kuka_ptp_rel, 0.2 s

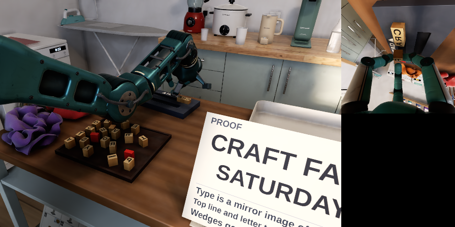R joints 7 51 62 6 -63 -135, 751 5 71, 34 50 -80, -79 61 5, 19, tips 0 -20 152, 17 10 152, -11 7 150. Torso joints 594. Base. Camera 1 -355 406, 79 39 -47, 45 -89 2

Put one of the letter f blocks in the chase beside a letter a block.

PTP_REL {A1 -0.33, A2 -2.40, A3 2.36, A4 -1.46, A5 2.03, A6 1.74}
GRIP(4.0)
